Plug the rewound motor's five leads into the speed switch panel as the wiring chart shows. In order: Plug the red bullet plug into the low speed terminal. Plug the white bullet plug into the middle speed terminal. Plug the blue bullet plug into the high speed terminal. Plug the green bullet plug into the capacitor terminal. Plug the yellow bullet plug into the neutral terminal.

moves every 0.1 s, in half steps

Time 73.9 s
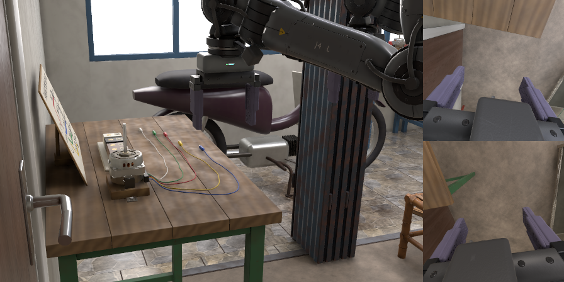C519 R579567519500600500595500531094e657530476 L505568469500600500595500531094e570534410

hold
B501500502
B503499507
B506499513
B510498520
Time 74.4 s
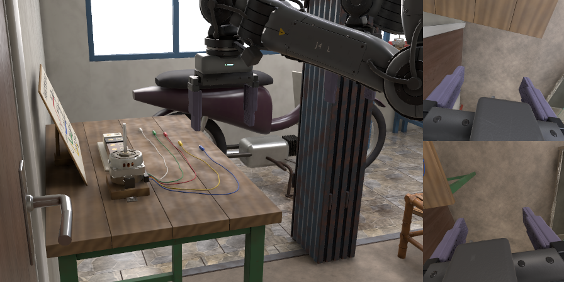C519 R576567519500600500594500534094e656530478 L504568467500600500594500534094e571534410

B513497527
B516497534
B519497540
B522496546
B524495551
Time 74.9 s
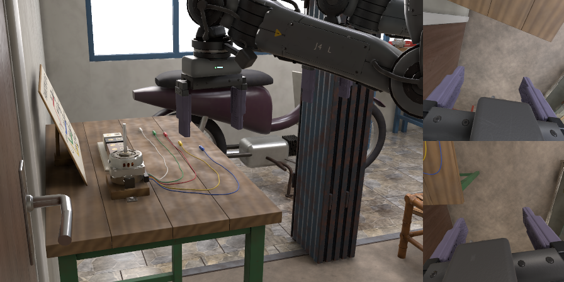C519 R564567521500600500589500546094e648530491 L499568460500600500589500546094e573534412

B527495557
B529495561
B531495566
B533495569
B535495573
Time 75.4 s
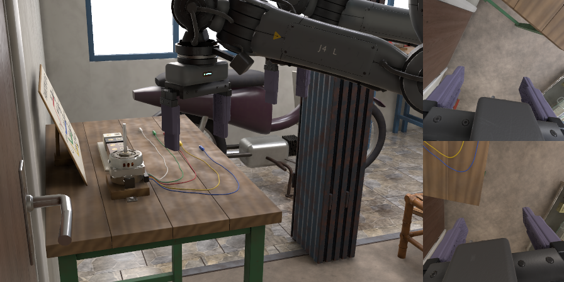C519 R539567519500600500573500568094e630530511 L493568443500600500573500568094e576534416

B536495576
B537494579
B538494580
B539494582
B539495582
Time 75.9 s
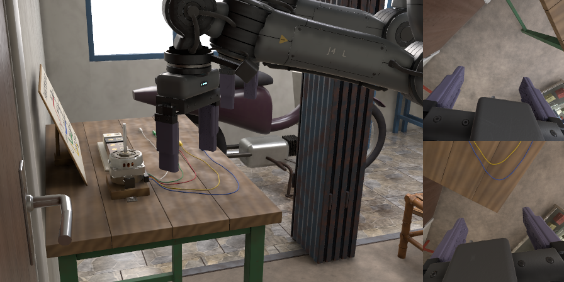C519 R511567509500600500549500587094e601530528 L491568422500600500549500587094e579534422

B539495583
B539494582
B539494581
B538494580
B537494578
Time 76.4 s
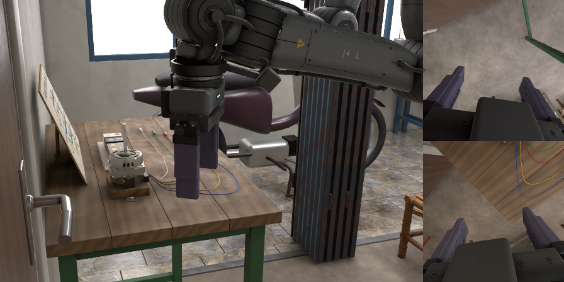C519 R488567490500600500520500598094e567530537 L496568401500600500520500598094e579534428

B536495576
B534495572
B532495568
B530495564
B528495560
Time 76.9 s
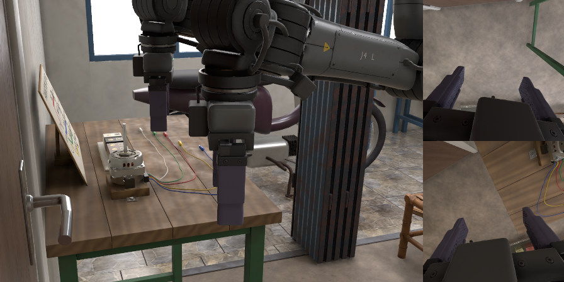C519 R474567469500600500493500600094e537530535 L505568386500600500493500600094e578534434

B526495555
B524496550
B521496544
B518497538
B515497532
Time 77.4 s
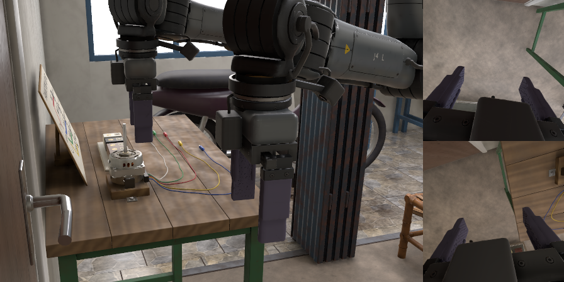C519 R468567454500600500476500597094e517530529 L513568377500600500476500597094e576534437

B512498526
B509498519
B505499512
hold
hold
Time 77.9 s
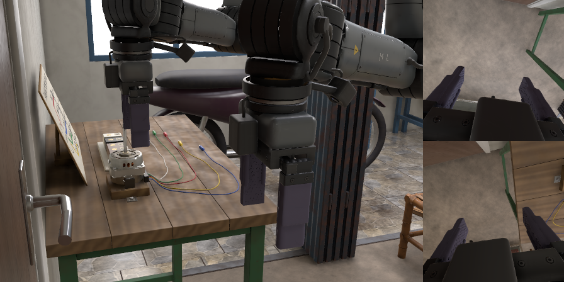C519 R467567449500600500471500596094e511530526 L516568374500600500471500596094e576534438

hold
hold
hold
R507502526500500502500
R512506554500498504500
R518510579498498506500
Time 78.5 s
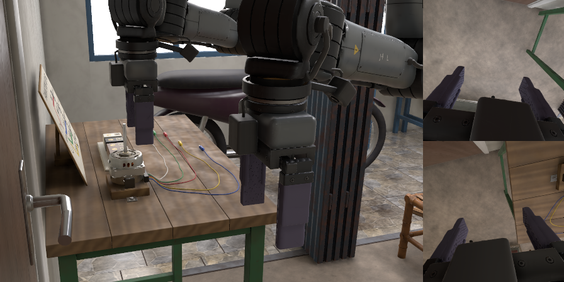C519 R468568455498600500470500595094e513532532 L516568374500600500471500596094e576534438

R521510593498498508500
R525512609498496510500
R526514617498494512500
R526514619496494514500
R526514619496494514500
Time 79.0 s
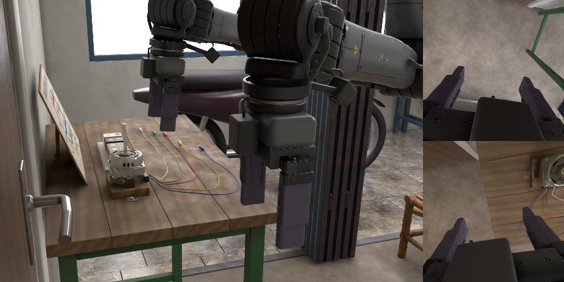C519 R475571485488599496466500594094e526534564 L515568375500600500471500596094e576534438

R526514621498494514500
R526512619498494516500
R524512615495496518500
R525512611496496516500
R521510599496494514500
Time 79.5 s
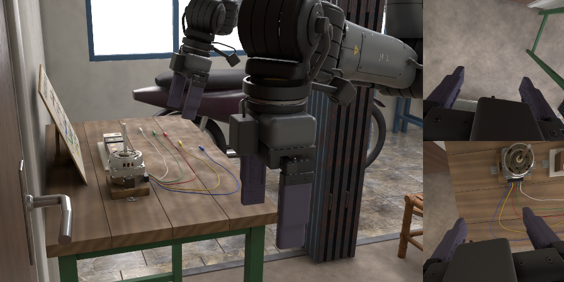C519 R482574517473596491462498592094e533516605 L516568375500600500471500596094e576534438

R519508585496494514500e416386613
R517508585498494514500e415390585
R519512603498496514500e448388568
R522512615496494516500e470384559
R524512621495494518500e475392545
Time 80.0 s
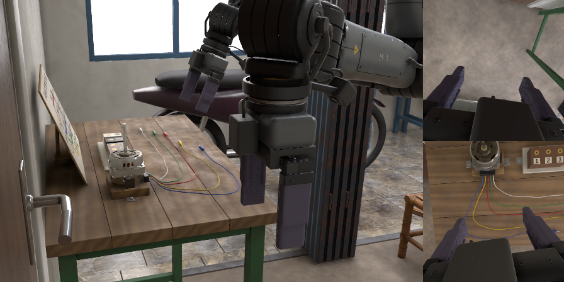C519 R488577544462591485457497590094e516484629 L516568375500600500471500596094e576534438

R524510621495494520500
R526510619495494518500
R526512619496494516500
R526512617496494516500
R528510617498494516500
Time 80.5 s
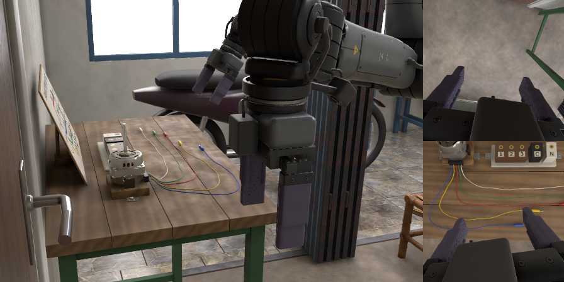C519 R495580577448583478452493588094e509464634 L515568375500600500471500596094e576534438

R527510613498496514500
R525510605498496512500
R523510593498498508500
R520508581498498506500
R516508569498498506500
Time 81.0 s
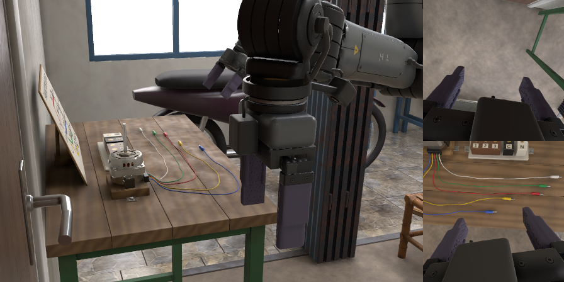C519 R502582605441577474450491586094e512463634 L516568375500600500471500596094e576534438

R514506556500500506500
R509504532
hold
hold
hold
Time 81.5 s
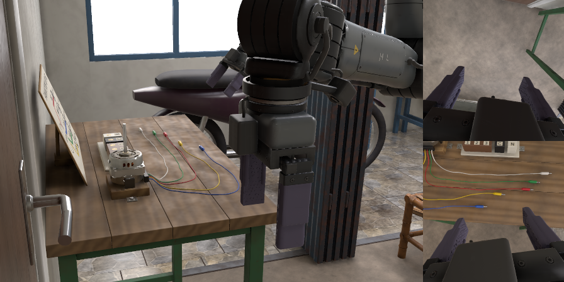C519 R503583612439575474450490586094e514465634 L515568375500600500471500596094e576534438

R484506507508496496460
R464512515516490493460
R445516520526484487460
R439520522539478481460
R435520522547474479460
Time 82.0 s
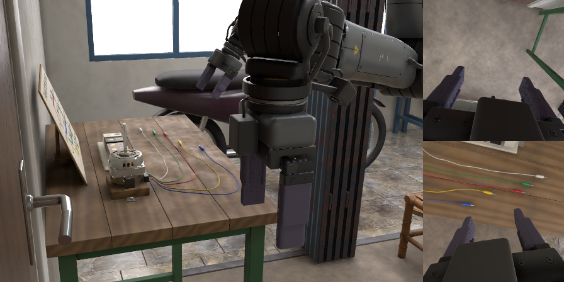C519 R493587617449585483439479576060e504458633 L516568375500600500471500596094e576534438

R439518520549472478467
R445518518549472476500
R449518516551472476500
R454520515551472476500
R460522513551472476500
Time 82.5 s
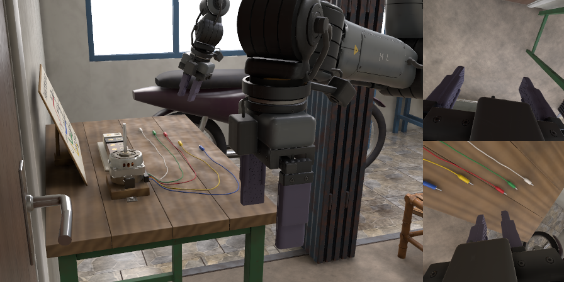C519 R478592621469594516416465542027e497452631 L515568375500600500471500596094e576534438

R462522513551472478500
R464524513551472478500
R468526511553472476500
R470530511553472476500
R474534509551472476500e515612466
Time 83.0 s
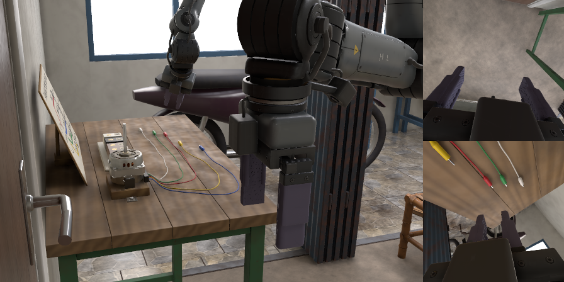C519 R467599625479582553403474501027e506476630 L515568375500600500471500596094e576534438

R478538509549472478500
R480544507547474479500
R488548506545476479500
R492544502530484487500
R494536502516492494500
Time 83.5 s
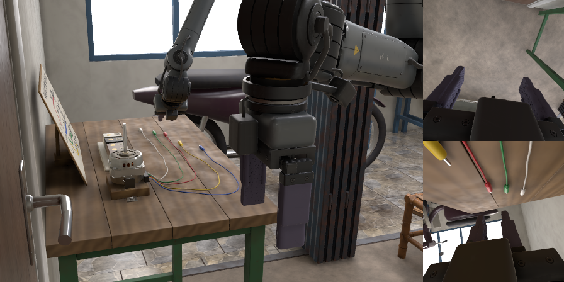C519 R462609627478560577403497474027e501498617 L516568374500600500471500596094e576534438

R498522502508496498500
hold
hold
R502500502
hold
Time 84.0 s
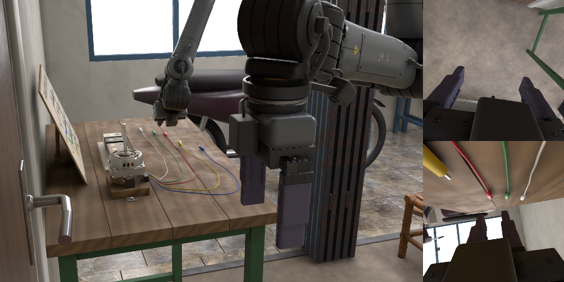C519 R462613627477557579404500472027e500501614 L516568375500600500471500596094e576534438

hold
R500514500500502500493
R502530500500504500500
R502536496
R500532498
